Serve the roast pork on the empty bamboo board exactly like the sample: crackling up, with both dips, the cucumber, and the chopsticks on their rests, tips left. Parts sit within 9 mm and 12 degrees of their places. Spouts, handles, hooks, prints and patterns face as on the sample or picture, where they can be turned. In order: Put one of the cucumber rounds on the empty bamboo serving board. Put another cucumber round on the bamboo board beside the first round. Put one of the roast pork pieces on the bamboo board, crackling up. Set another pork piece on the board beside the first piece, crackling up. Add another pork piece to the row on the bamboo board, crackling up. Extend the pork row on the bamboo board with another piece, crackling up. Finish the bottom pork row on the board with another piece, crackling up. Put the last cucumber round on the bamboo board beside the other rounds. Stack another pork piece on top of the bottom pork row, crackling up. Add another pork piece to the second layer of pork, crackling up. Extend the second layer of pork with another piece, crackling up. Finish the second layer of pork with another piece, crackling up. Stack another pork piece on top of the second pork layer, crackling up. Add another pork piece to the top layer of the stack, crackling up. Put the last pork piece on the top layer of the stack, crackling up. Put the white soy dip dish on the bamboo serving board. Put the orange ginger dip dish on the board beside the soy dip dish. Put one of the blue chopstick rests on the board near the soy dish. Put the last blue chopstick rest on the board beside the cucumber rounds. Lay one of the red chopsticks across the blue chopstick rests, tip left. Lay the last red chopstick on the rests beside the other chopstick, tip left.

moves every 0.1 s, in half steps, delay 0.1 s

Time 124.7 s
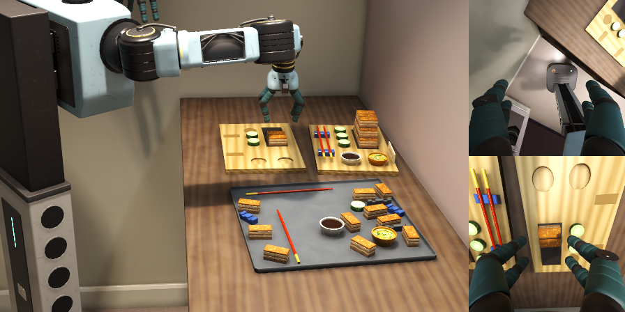C525 R535671679501600508400501499060t519462631i519538631m481537631r481463631e522599601 L434615725500600500565500424112t519566631i519434631m481434631r481566631e360573741

R534480352493528503500
R535490350493528503500
R535498350493528503500e475508390
R535500350493528503500
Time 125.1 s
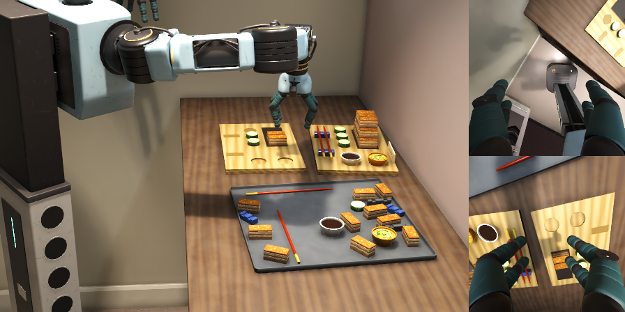C525 R541667654501600505401500516060t519462631i519538631m481537631r481463631e521598578 L434615724500600500565500424112t519566631i519434631m481434631r481566631e360573741

R532502351493528503500
R532502351492530502500
R534502352492530502500
R535500350492528502500
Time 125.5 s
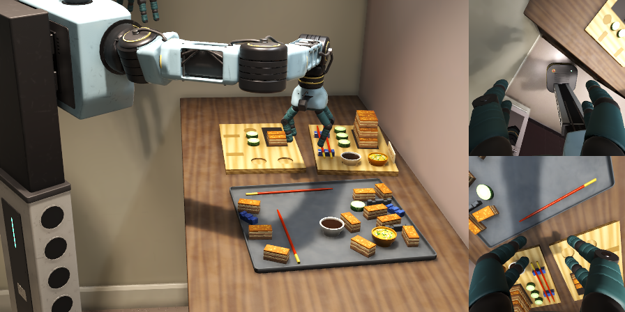C525 R548667628500600502405499533060t519462631i519538631m481537631r481463631e513601559 L434615724500600500565500424112t519566631i519434631m481434631r481566631e360573741

R535500350493528503500
R533502349493528503500
R533508349493528503500
R533518349493528503500
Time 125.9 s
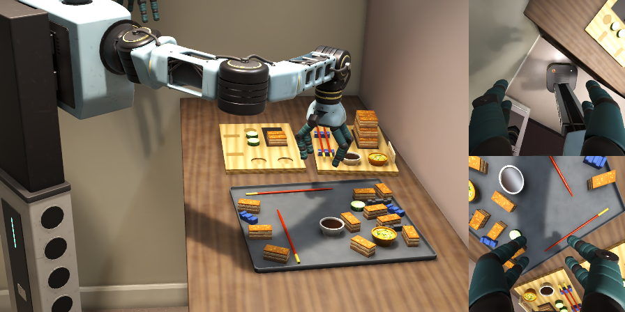C525 R554667601499600499413499548060t519462631i519538631m481537631r481463631e504606545 L434615724500600500565500424112t519566631i519434631m481434631r481566631e361573741

R535532350493528503500
R534546352493530503500e470516480
R533558354493528503500e486512488
R531562360494526501500e495510497
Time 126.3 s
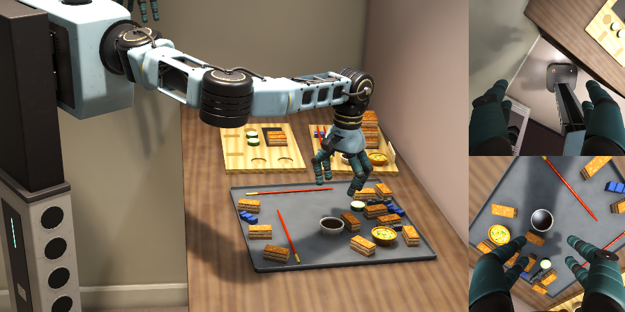C525 R561672575496600497422499563059t519462631i519538631m481537631r481463631e497609539 L434615724500600500565500424112t519566631i519434631m481434631r481566631e361573741

R526558378494522501500
R522546402496520499500
R513530434496514499500
R507516461
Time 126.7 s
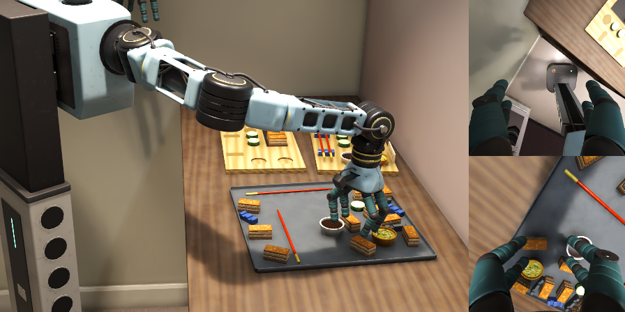C525 R566682553493600496432498573059t519462631i519538631m481537631r481463631e497610539 L434615724500600500565500424112t519566631i519434631m481434631r481566631e361573741

hold
hold
hold
hold
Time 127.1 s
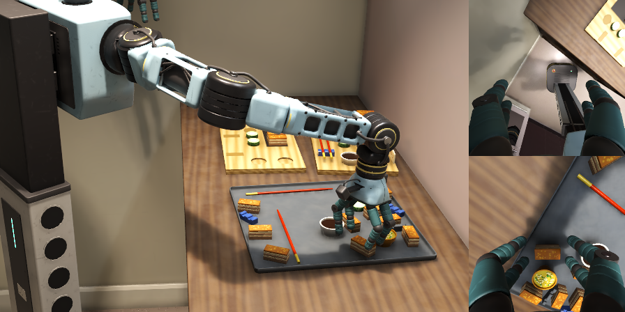C525 R567685548493600495435500576059t519462631i519538631m481537631r481463631e498610540 L434615724500600500565500424112t519566631i519434631m481434631r481566631e361573741

hold
hold
R496498502
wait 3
R496508499
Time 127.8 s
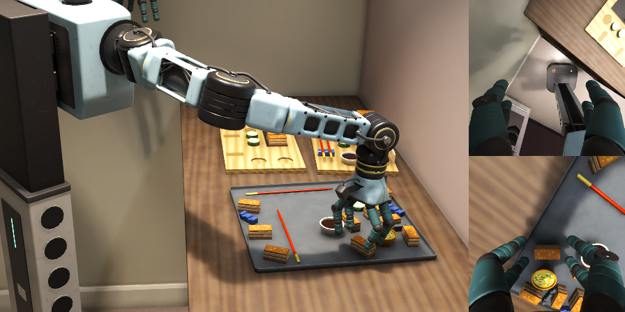C525 R567685549493600495435500576059t519462631i519538631m481537631r481463631e497610540 L434615724500600500564500424112t519566631i519434631m481434631r481566631e361573741

R496518499
R496526499
R497526501498502499500t500505500i500494500m500495500r500505500
R497520501i500490500
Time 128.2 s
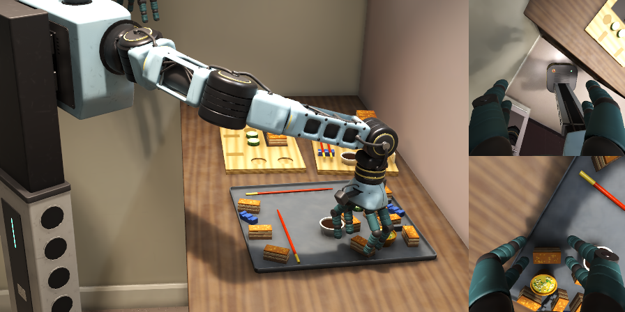C525 R567688548493600495435500576059t519462631i519538631m481537631r481463631e498610540 L434615724500600500565500424112t519566631i519434631m481434631r481566631e361573741

R496512502500500500500t500505500i500495500m500495500r500505500
Rt500505500i500495500m500495500r500505500
Rt500505500i500497500m500495500r500505500
Rt500502500i500496499m500497500r500503500
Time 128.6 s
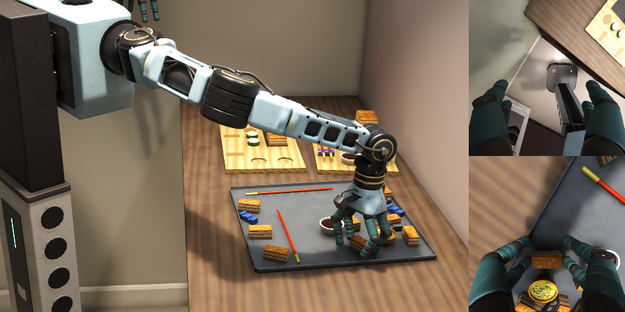C525 R567691549493600494435500576046t519469631i519531632m481532631r481468631e499610541 L434615724500600500564500424112t519566631i519434631m481434631r481566631e361573741

R498498499t500504499i500492498m500493499r500508499
Ri500492498m500492499r500508498
Rt500505499i500491498m500490498r500510498
Rt500499501i500503501m500497500r500502500
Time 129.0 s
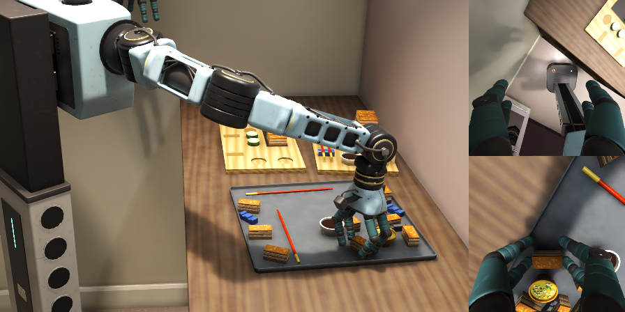C525 R567691549493600494435500576034t519473630i519524630m481531631r481470631e499610541 L434615724500600500565500424112t519566631i519434631m481434631r481566631e361573741

R497496501t500498501m500497500r500502500
R497490501m500496500r500503500
R496476502500502500500
R494460508500504500500i500502500m500495500r500504500
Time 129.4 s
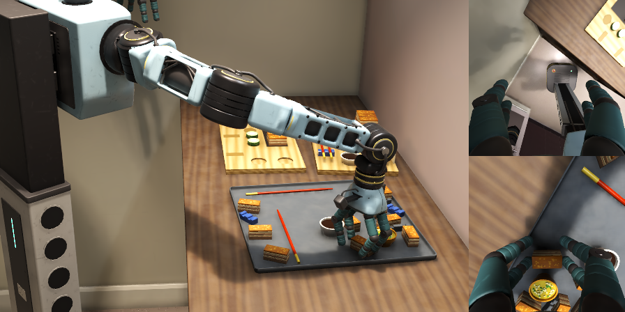C525 R567690549493600494435500576038t519472631i519527631m481531631r481469631e499610541 L434615724500600500564500424112t519566631i519434631m481434631r481566631e361573741

R491440528500512500500m500494500r500505500
R486424550500522500500
R478412587500536500500m500494499r500506499
R471410615500548500500m500494499r500507499
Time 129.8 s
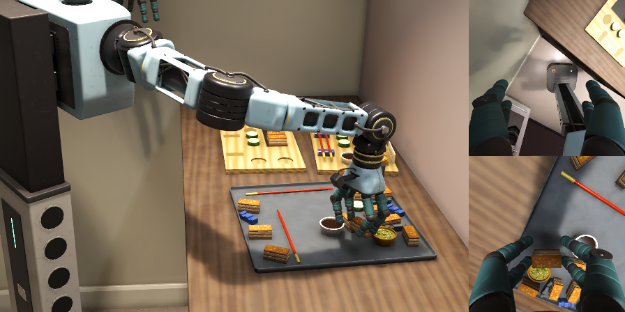C525 R565679555493600495442500582040t519472631i519528631m481530632r481469632e496610539 L434615724500600500565500424112t519566631i519434631m481434631r481566631e361573741

R467418636500556500500m500493498
R462432648500562500500r500508498
R461454652502564501500m500493498
R460472654502564501500r500509498
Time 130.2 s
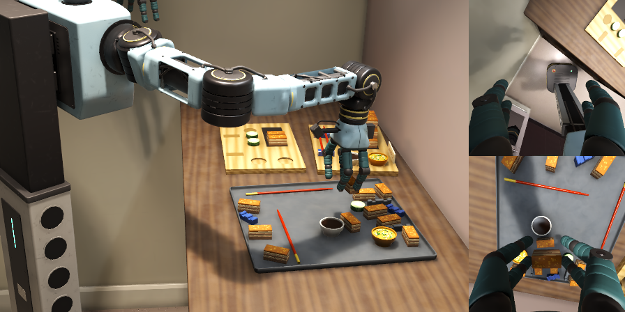C525 R560666578493600497473501596040t519472631i519528631m481530631r481470632e498608540 L434615724500600500565500424112t519566631i519434631m481434631r481566631e361573741

R460488654502564501500m500492499
R460494654502564501500
R460498654503566502500m500491498r500509498e553474564 Le500500500
R460500654503566502500
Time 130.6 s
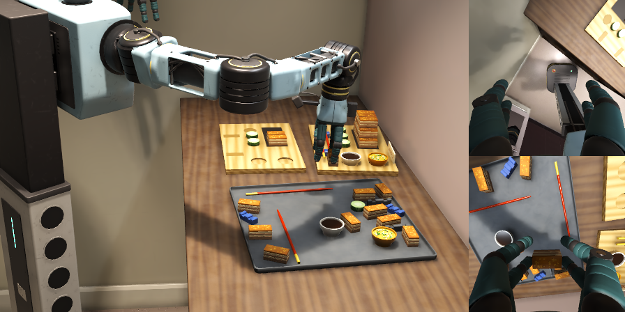C525 R554663606492600500513501599040t519472631i519528631m481530631r481470631e506605547 L434615724500600500564500424112t519566631i519434631m481434631r481566631e361573741

R460498654502566501500m500490498r500510498
R458500653503564499500
R458500653503564499500m500490498
R460500654503566499500e539476608
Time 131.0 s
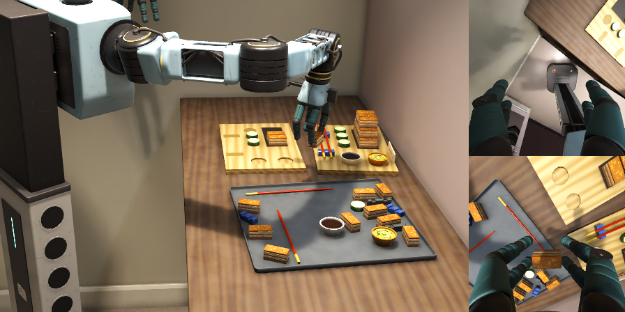C525 R547663633493600503550501586040t519472631i519528631m481530631r481470631e515600561 L434615724500600500564500424112t519566631i519434631m481434631r481566631e361573741

R460504654503566499500m500489498r500511498
R460508654503566499500
R457522654503564499500
R458536653503564499500m500488498e506506639
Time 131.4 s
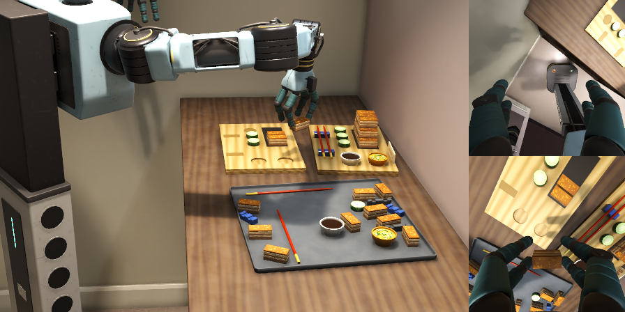C525 R541664660495600505580501559040t519472631i519528631m481530631r481470631e521597582 L434615725500600500564500424112t519566631i519434631m481434631r481566631e361573741

R460550651503564499500r500512498e494516643
R463556646503562499500e481524644
R466554626504554498500m500488498e473528626
R470546603504544498500m500487498
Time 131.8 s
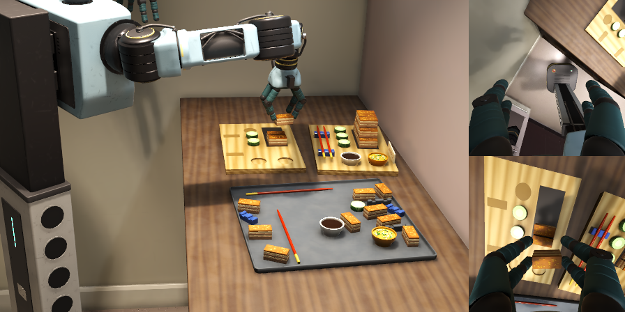C525 R535673687497600507597501525040t519472631i519528631m481530631r481470631e521599607 L434615725500600500564500424112t519566631i519434631m481434631r481566631e360573741

R480532566504530498500r500513497
R487518537503518499500m500487497
R494508516
hold
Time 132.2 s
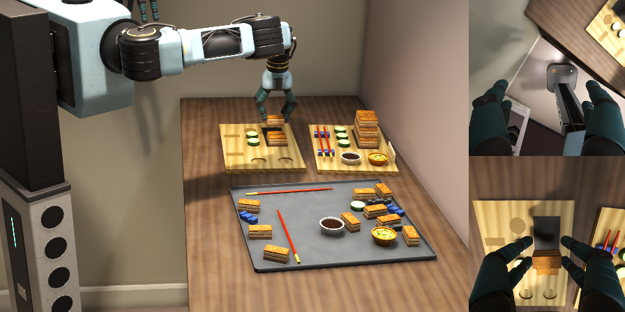C525 R532678698499600508600500507040t519472631i519528631m481529631r481471631e517603621 L434615725500600500564500424112t519566631i519434631m481434631r481566631e360573741

Rm500486497r500514497
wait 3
Rr500515496
R501498496m500486496
R502498494
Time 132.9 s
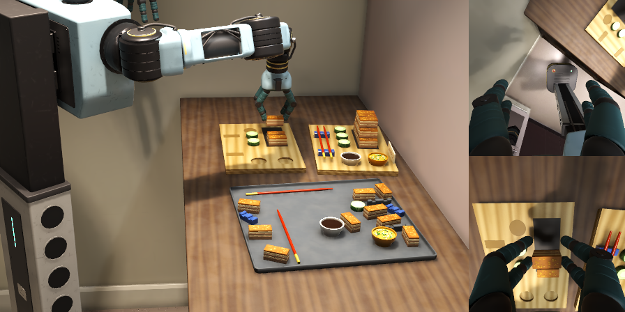C525 R531679699499600508600500507040t519472631i519528631m481529631r481471631e516604622 L434615725500600500565500424112t519566631i519434631m481434631r481566631e360573741

Rm500485496
Rr500515496
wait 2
R498508499m500484496r500516496
R498518499
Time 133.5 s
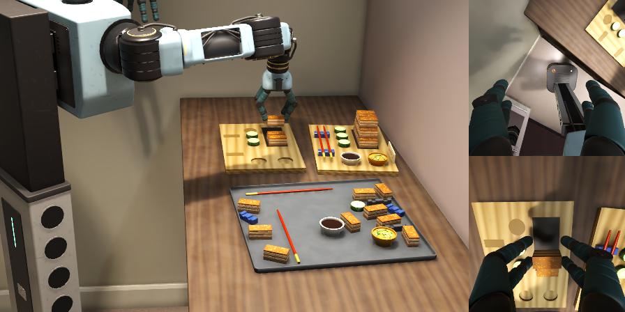C525 R532679698499600508600500507040t519472631i519528631m481529631r481471631e517603621 L434615725500600500564500424112t519566631i519434631m481434631r481566631e360573741

R498530499
R499536497
R499534497m500483496
R498528496
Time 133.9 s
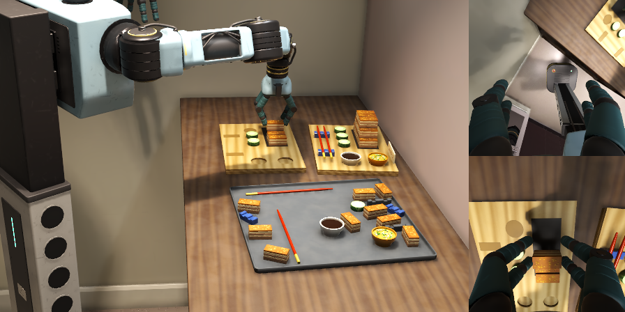C525 R532683699499600508600500507040t519472631i519528631m481529631r481471631e516606622 L434615725500600500564500424112t519566631i519434631m481434631r481566631e360573741

R497518498
R499510497t500494500i500506500m500489497r500510498
R499504497t500491500i500509500m500494498r500505499
Ri500509500m500495498r500504499
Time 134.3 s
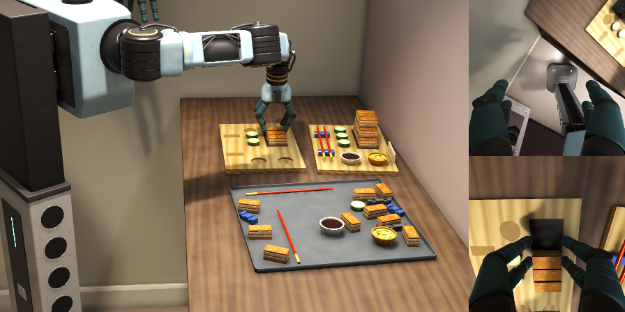C525 R532688699499600508600500507042t519471631i519529631m481529631r481471631e516608623 L434615725500600500564500424112t519566631i519434631m481434631r481566631e360573741

Rt500495500m500497499r500503499
Rm500498499r500502499
Rm500499499r500501499
Rm500500499r500499499
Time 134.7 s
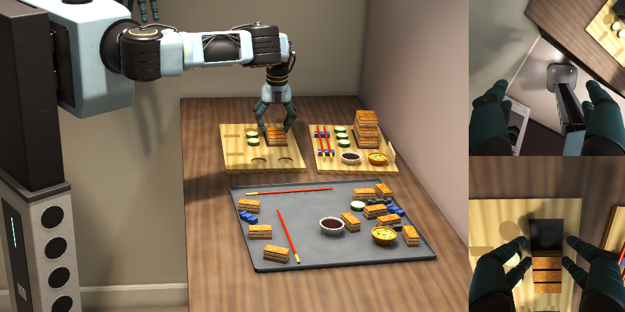C525 R532688699499600508600500507059t519463631i519537631m481531630r481469631e516609623 L434615725500600500565500424112t519566631i519434631m481434631r481566631e360573741

Rm500501500r500498500
Rm500502501r500498500
Rm500503501r500497500
Rm500505501r500496500
Rr500496500
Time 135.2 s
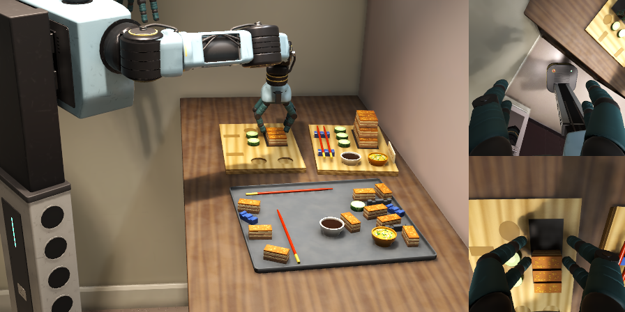C525 R532688699499600508600500507059t519463631i519537631m481533631r481466630e516609623 L434615725500600500565500424112t519566631i519434631m481434631r481566631e360573741

Rm500504500r500497501
hold
hold
R498496499
R499490497
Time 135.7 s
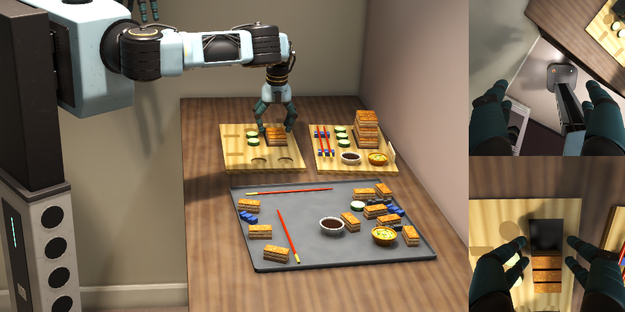C525 R532688699499600508600500507059t519463631i519537631m481538631r481463631e516609623 L434615725500600500564500424112t519566631i519434631m481434631r481566631e360573741

R498478496
R498468489t500499500r500499500
R496460473498502499500
R497460450496504499500e516466458
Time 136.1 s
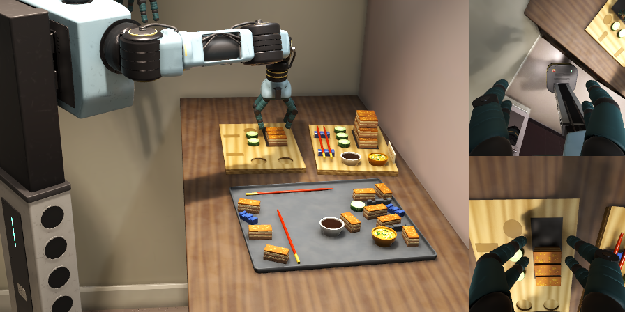C525 R531684698499600508600500507059t519462631i519538631m481538631r481463631e516607622 L434615725500600500565500424112t519566631i519434631m481434631r481566631e360573741

R495470417493506500500e523466433
R494484390492508502500e524468413
R492492367490510501500e523474397
R491498355487512501500e515476390
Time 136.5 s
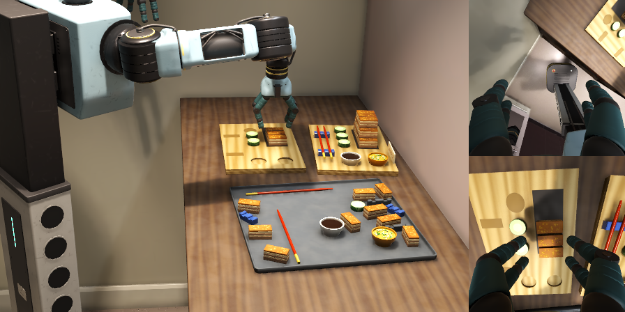C525 R531679683500600505600500503060t519462631i519538631m481538631r481462631e520601610 L434615725500600500565500424112t519566631i519434631m481434631r481566631e360573741

R490498349487512501500
R491500347487512501500
R491500347486512503500
R491502347484512502500
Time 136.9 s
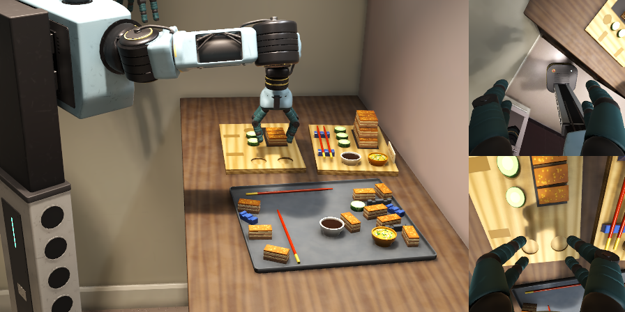C525 R529679657501600498600499496060t519462631i519538631m481538631r481462631e522597589 L434615725500600500565500424112t519566631i519434631m481434631r481566631e360573741

R489502351486512503500
R489500351486512503500
R488500348486512503500
R490500349484512502500
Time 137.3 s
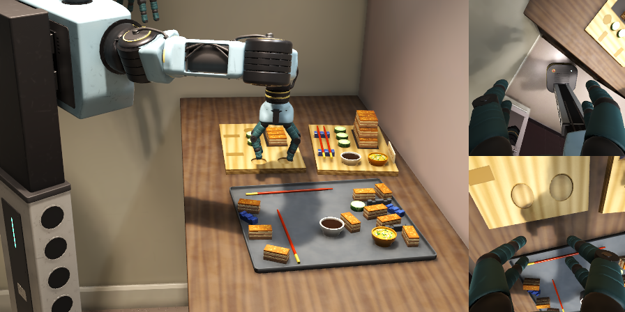C525 R528679630499600491599500489060t519462631i519538631m481538631r481462631e517600566 L434615725500600500565500424112t519566631i519434631m481434631r481566631e360573741

R488502348484512502500
R490500349486512503500
R490500349486512503500
R490500349485512504500
